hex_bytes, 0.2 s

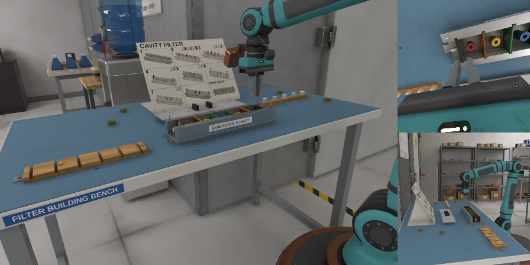R 186 199 879, 1 100 1, -88 1 -48, 15. Camera 295, -1 36 93, 100 4 0

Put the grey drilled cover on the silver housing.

78F84D7BE8007FE6B8DD6
